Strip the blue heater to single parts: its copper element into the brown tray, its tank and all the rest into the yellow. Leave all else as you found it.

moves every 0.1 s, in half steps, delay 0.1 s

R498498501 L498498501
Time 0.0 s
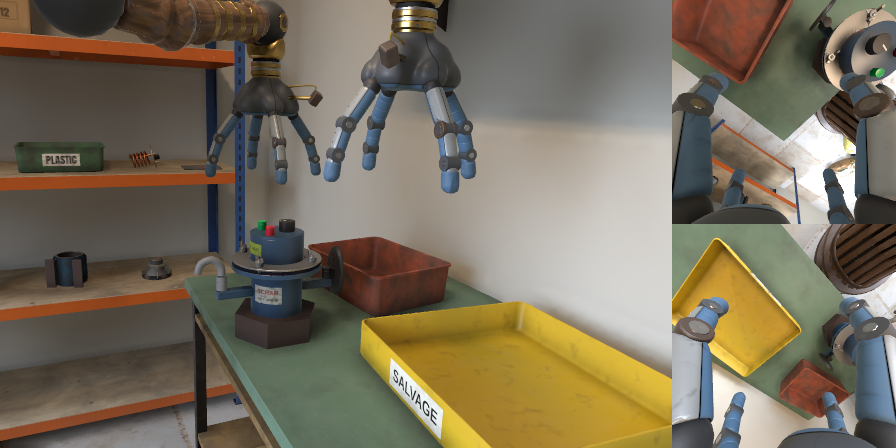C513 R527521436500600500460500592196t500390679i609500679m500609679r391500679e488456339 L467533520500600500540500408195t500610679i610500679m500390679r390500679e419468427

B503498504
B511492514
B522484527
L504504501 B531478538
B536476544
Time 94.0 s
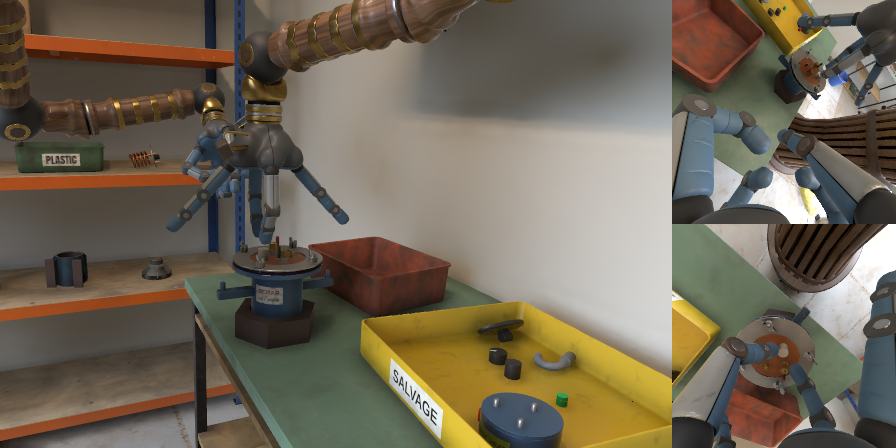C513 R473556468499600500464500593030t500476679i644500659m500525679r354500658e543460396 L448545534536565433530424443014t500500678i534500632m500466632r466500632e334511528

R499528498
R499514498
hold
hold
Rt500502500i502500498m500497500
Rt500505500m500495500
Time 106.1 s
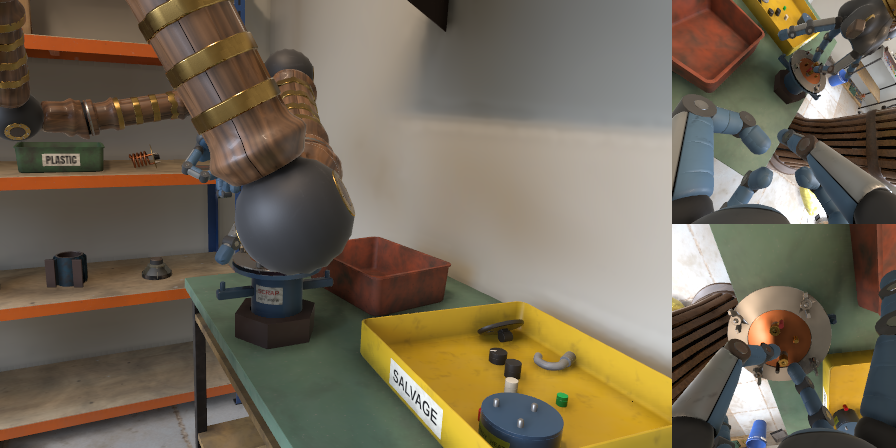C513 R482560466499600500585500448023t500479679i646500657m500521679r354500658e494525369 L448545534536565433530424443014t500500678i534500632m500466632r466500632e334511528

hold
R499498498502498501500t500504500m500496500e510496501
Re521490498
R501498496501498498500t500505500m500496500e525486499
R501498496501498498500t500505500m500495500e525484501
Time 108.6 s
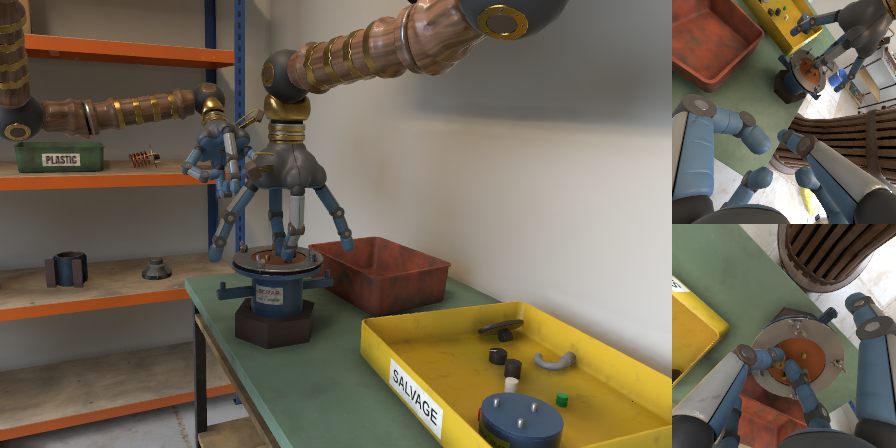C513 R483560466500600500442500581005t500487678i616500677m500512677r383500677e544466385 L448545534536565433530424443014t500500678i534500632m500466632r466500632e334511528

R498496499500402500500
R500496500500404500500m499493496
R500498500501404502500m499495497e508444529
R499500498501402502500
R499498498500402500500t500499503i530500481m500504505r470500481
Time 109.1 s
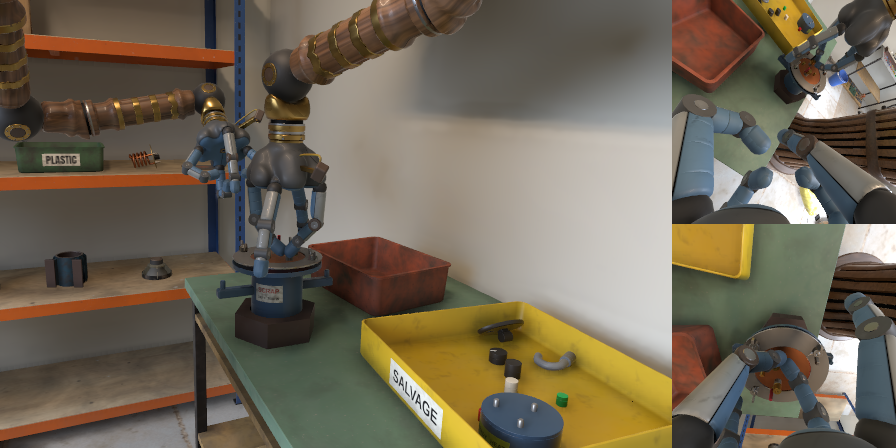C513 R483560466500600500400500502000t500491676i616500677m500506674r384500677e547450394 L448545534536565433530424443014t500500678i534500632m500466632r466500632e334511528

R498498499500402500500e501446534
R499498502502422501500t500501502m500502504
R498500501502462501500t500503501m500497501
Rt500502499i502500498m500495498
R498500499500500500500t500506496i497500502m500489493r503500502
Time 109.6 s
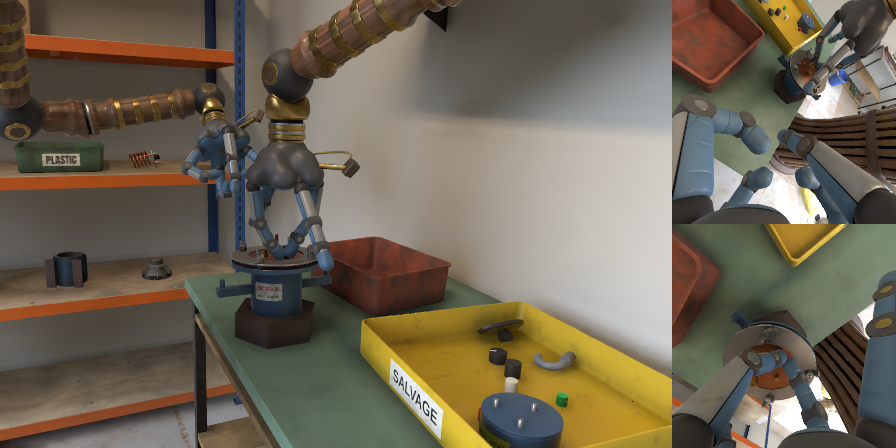C513 R483560466500600500414500449000t500493679i645500658m500509680r355500658e547441399 L448545534536565433530424443014t500500678i534500632m500466632r466500632e334511528

Rt500511493i493500506m500483489r507500506
Rt500507497i492500506m500489494r511500509
R499498498500500500500t500503499i492500506m500496498r508500506
Rt500502499i492500506r503500502
Ri492500505r498500498
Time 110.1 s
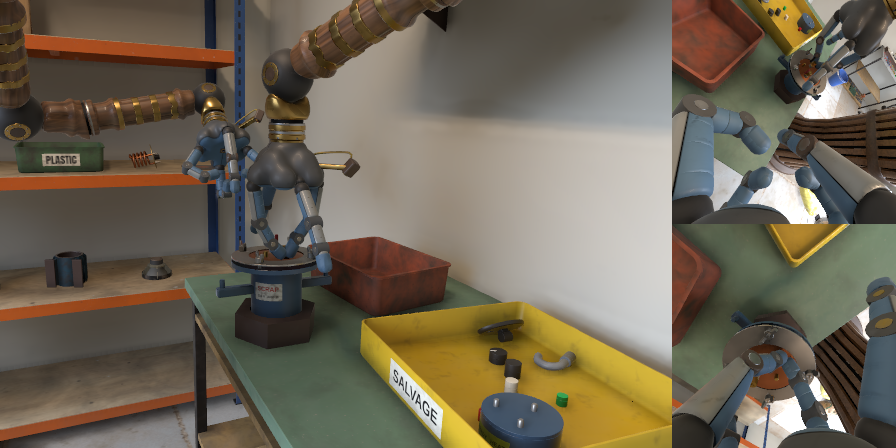C513 R483560466500600500414500449000t500493679i635500666m500509679r369500670e547441400 L448545534536565433530424443014t500500678i534500632m500466632r466500632e334511528

Rt500502498i494500504r494500496
Ri497500501m500496497
Rt500501499i501500499r495500496
Rt500496500i506500496m500502499r492500494
Rt500489500i513500491m500510500r491500492
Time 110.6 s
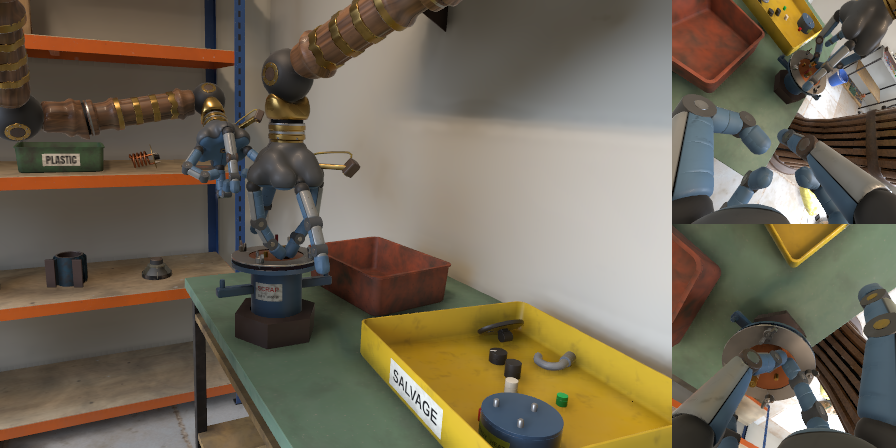C513 R483560466500600500414500449000t500492678i631500669m500509678r366500668e547441400 L448545534536565433530424443014t500500678i534500632m500466632r466500632e334511528

Rt500486501i515500489m500513501r491500493
Rt500487501
Rt500492501r495500496
Rt500498500r495500496
Rt500501500r496500496
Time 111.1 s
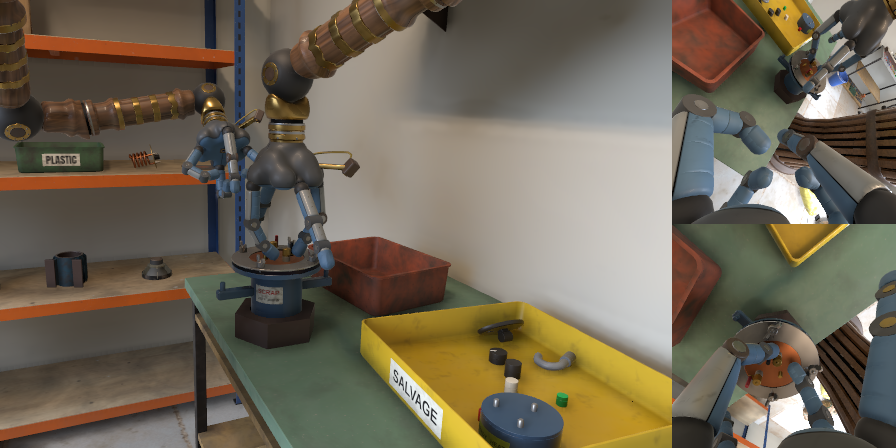C513 R483560466500600500414500449026t500476679i646500658m500521679r357500661e547441400 L448545534536565433530424443014t500500678i534500632m500466632r466500632e334511528

Rt500503500
R499500498m500499500r496500497
R498500499r497500497
R498498499r496500496
R498498499r498500498
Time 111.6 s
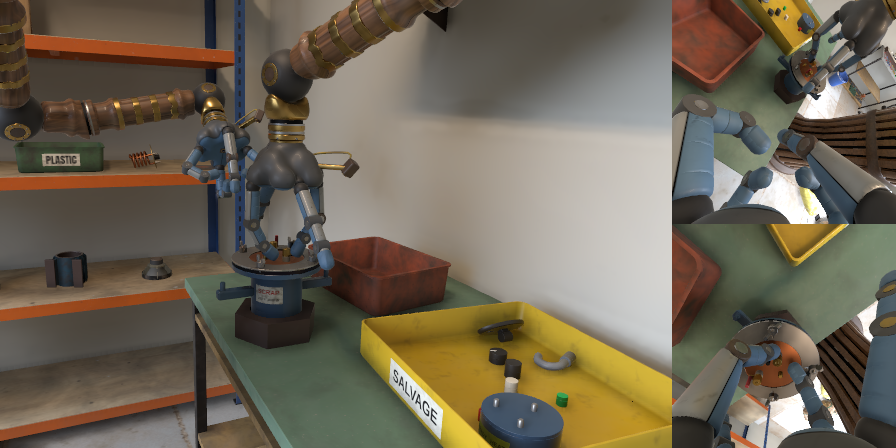C513 R483560466500600500414500449023t500479679i646500658m500521679r355500658e547441400 L448545534536565433530424443014t500500678i534500632m500466632r466500632e334511528

hold
hold
R499498498
hold
Re501502498 Le505504506
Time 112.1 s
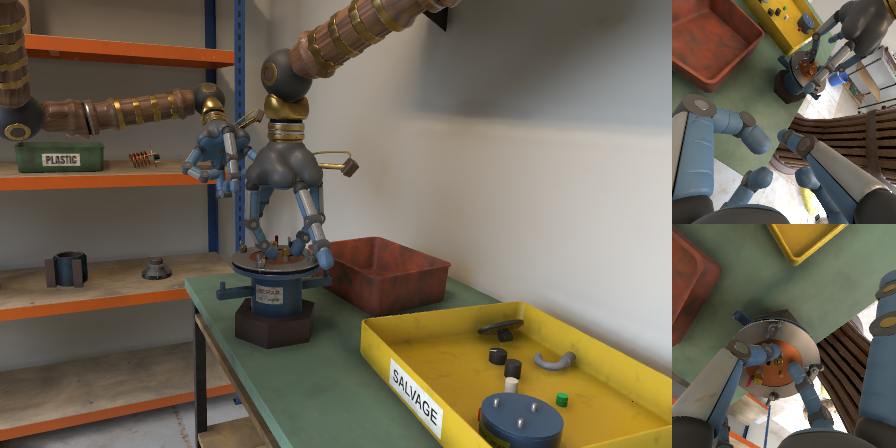C513 R482560466500600500414500449023t500479679i646500658m500521679r354500657e546441400 L448545534536565433530424443014t500500678i534500632m500466632r466500632e334511528

R499498498e503504497 L499496498e504510509
Re503506497 Le503514511
Re503508497 Le503518511
Re504510495 Le502522513
Re504510495 Le502524513
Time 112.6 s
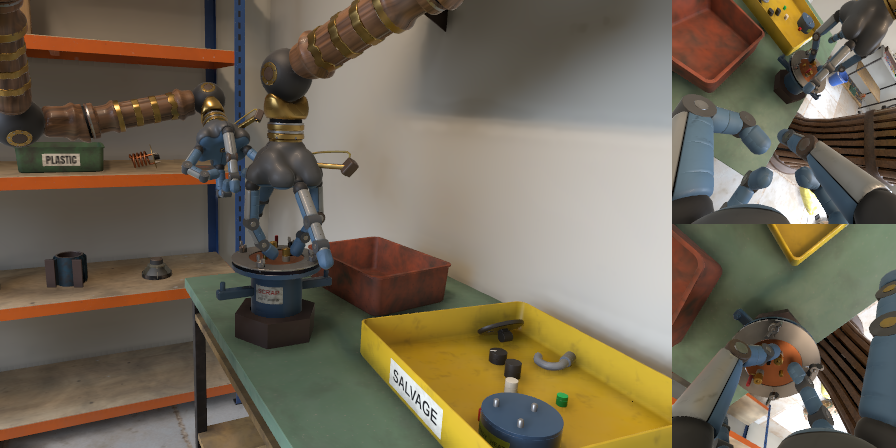C513 R482560467500600500414500449023t500479679i646500658m500521679r354500657e547443399 L448545534536565433530424442014t500500678i534500632m500466632r466500632e334516529

Re504510495 Le504524516
Re504512495 Le503526518
Re504514495 Le503528518
Re502512494 Le503528518
Re504514495 Le505526518
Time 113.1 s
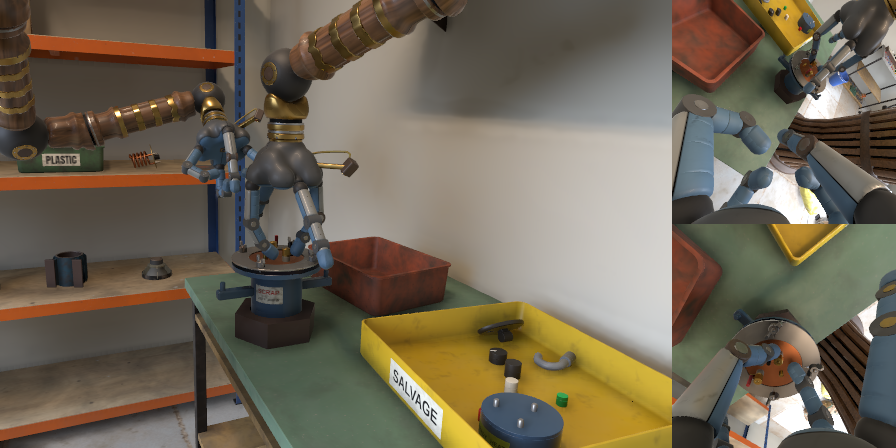C513 R482560467500600500414500449023t500479679i646500658m500521679r354500657e548447398 L448545534536565433530424442014t500500678i534500632m500466632r466500632e333523533

Re502514494 Le505526518
Re504514495 Le505526518
Re502512494 L501500496e505524518
Re502510494 Le504520516
Re501510496 Le505516512
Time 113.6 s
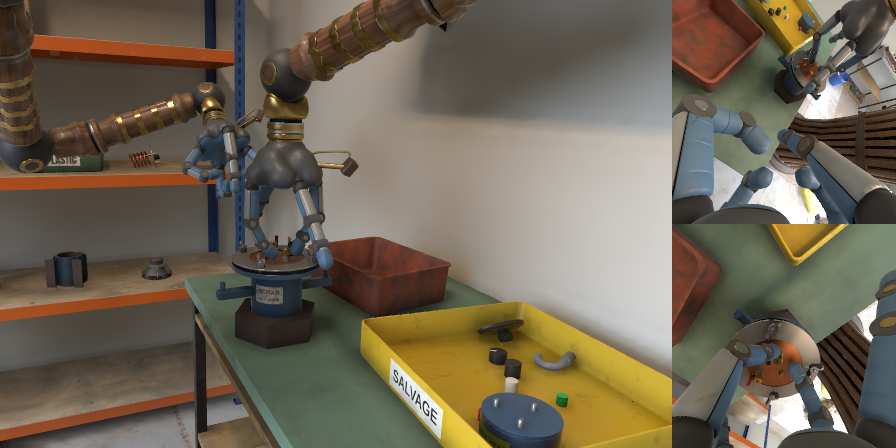C513 R482560467500600500414500449023t500479679i646500658m500521679r354500657e548450396 L448545534536565433530424442014t500500678i534500632m500466632r466500632e333530537

R499500496e501508496 Le504512509
L499500498
hold
hold
R499502498
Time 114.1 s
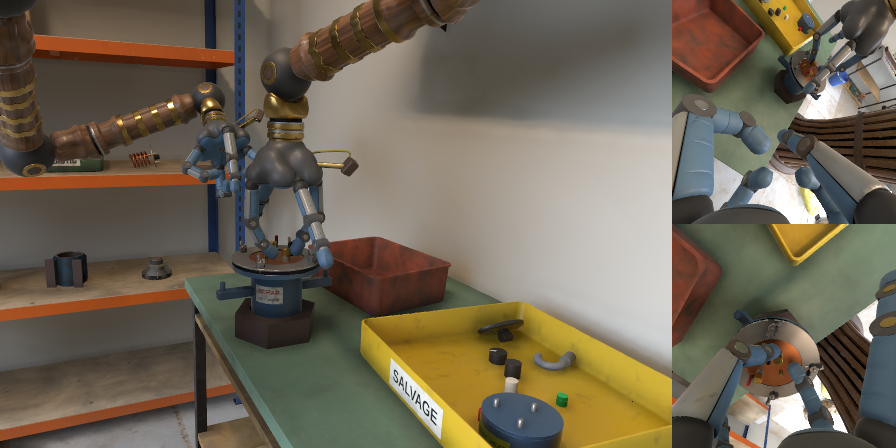C513 R482560466500600500414500449023t500479679i646500658m500521679r354500657e549451396 L448545534536565433530424443014t500500678i534500632m500466632r466500632e333531538

hold
hold
R501500498m500499500
R503500503502500501500t500502500
R504498507502502501500
R503498505500516500500
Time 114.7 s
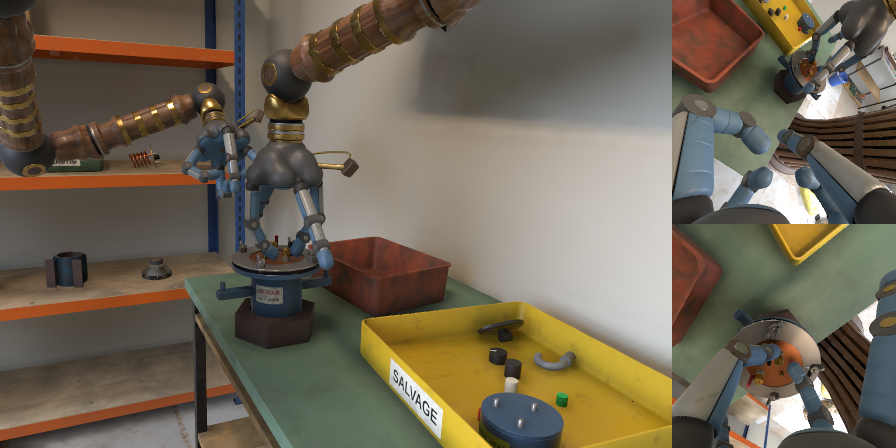C513 R483560467500600501414500449021t500480679i646500658m500520679r354500657e549451396 L448545534536565432530424443014t500500678i534500632m500466632r466500632e333531538

R500500500500534500500
R501500498500560500500e501518496
R501500496500582500500
R499500496500592500500e505528491
R499498498500594500500
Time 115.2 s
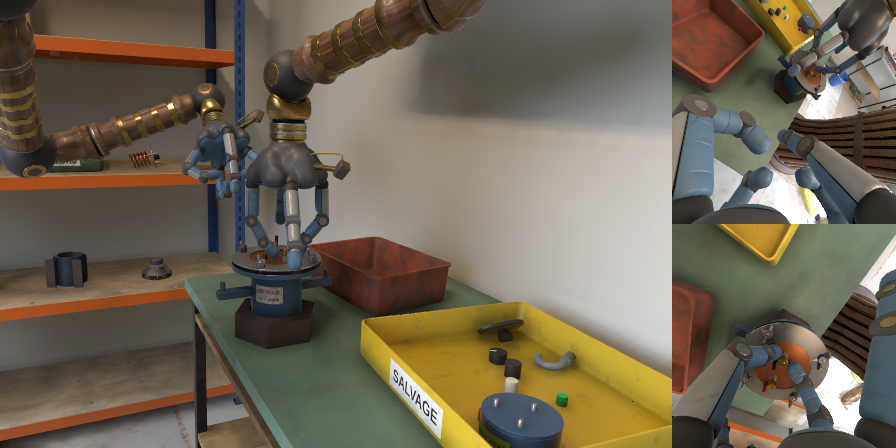C513 R483560468500600500400500499020t500481679i646500658m500520679r354500657e549456394 L448545534536565433530424443014t500500678i534500632m500466632r466500632e333532538

R499500498500594500500e502524494
R499500498500592500500
R501498498502592501500
R501500498500594500500e500530492
R499500496500594500500
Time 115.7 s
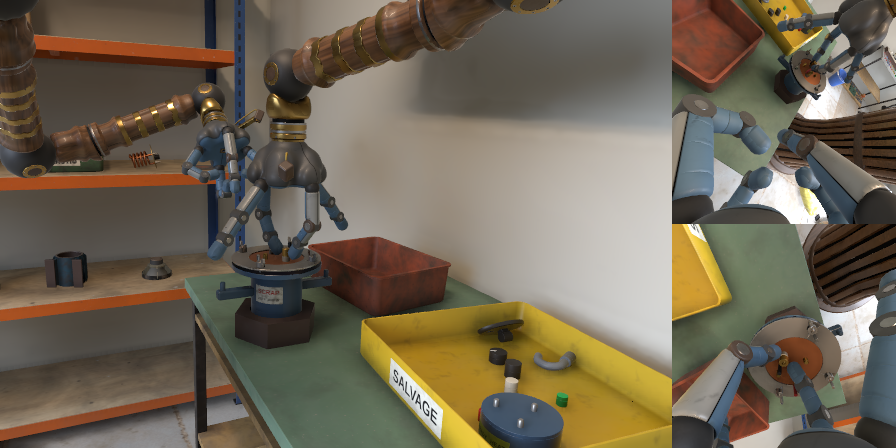C513 R483560468500600501437499578020t500481679i646500658m500520679r354500657e550464392 L448546534536565432530424443014t500500678i534500632m500466632r466500632e333532538

R499500498500592500500e500530492
R499500498500594500500
R499498498500596500500e498532493
R499498498500596500500
R499500498500598500500e499536487
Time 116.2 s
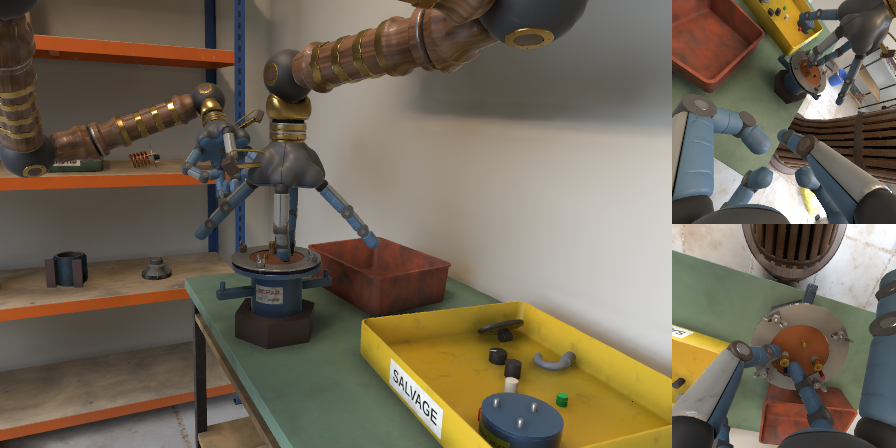C513 R483560468500600500523500597020t500481679i646500658m500520679r354500657e549473389 L448545534536565432530424443014t500500678i534500632m500466632r466500632e333532538

R501500496500598500500
R501500498500598500500e495540490
R499500498500598500500
R499500498500598500500e492540493
R499500498500598500500
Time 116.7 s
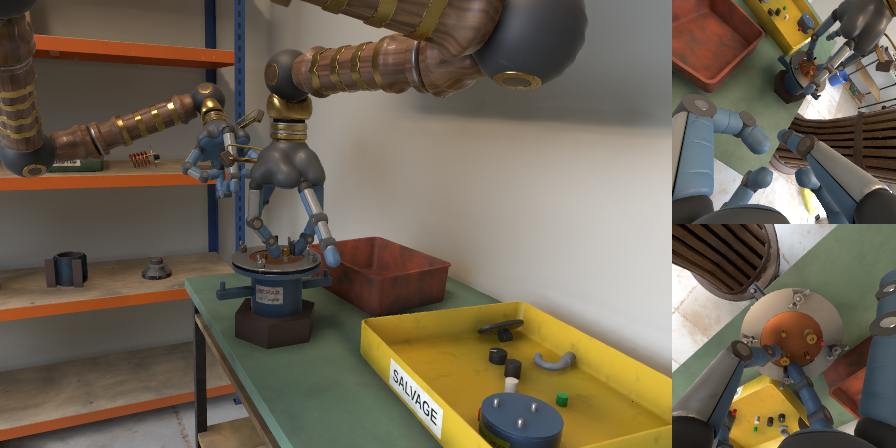C513 R483560468499600500592501539020t500481679i646500658m500520679r354500657e548484386 L448546534536565433530424443014t500500678i534500632m500466632r466500632e333532538

R499498498500598500500e490542491
R499498496500596500500
R499498496501596498500e490538493
R499500498501576498500
R499500498500536500500
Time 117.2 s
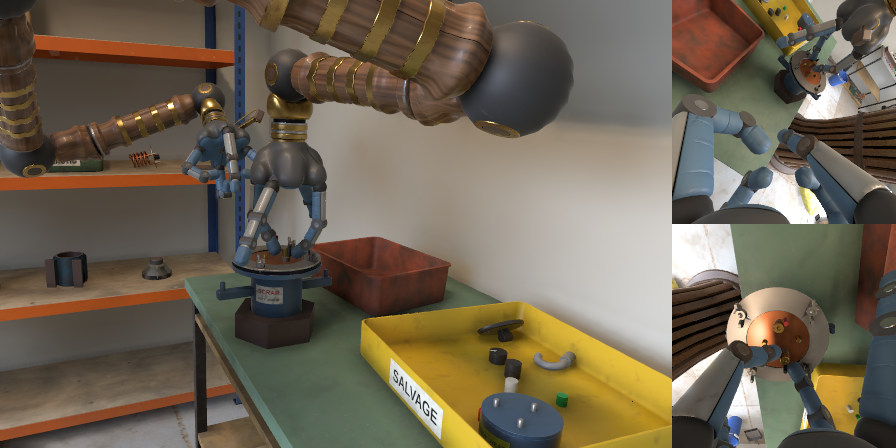C513 R483560468500600500587500451020t500481679i646500658m500520679r354500657e545495384 L448546534536565433530424443014t500500678i534500632m500466632r466500632e333532538

R501500498
hold
hold
R501498498501498498500t500505500m500494500
R500498500501496498500
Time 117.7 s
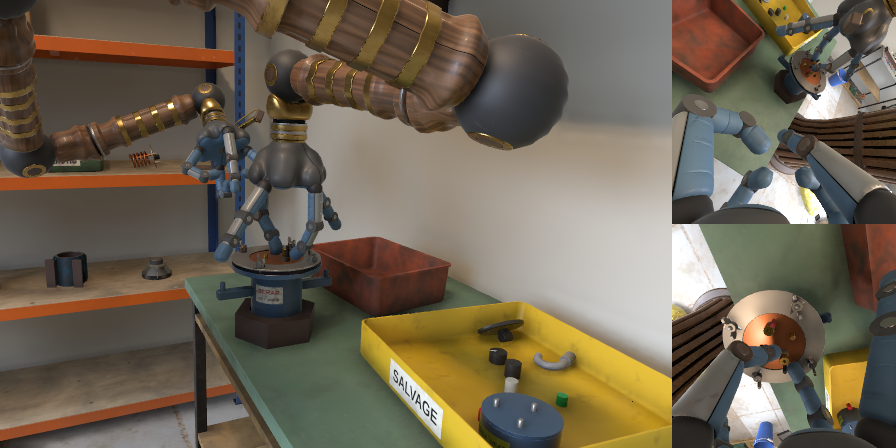C513 R483560468500600500582500443020t500481679i646500658m500520679r354500657e545495384 L448546534536565432530424443014t500500678i534500632m500466632r466500632e333532538

Rt500506500m500494500
R501498498500498500500t500501499m500493499
R501498498500496500500t500502499m500497499
R501500498500494500500t500506497i498500502m500492496r503500502
R499500498500484500500t500510494i494500505m500488492r507500506
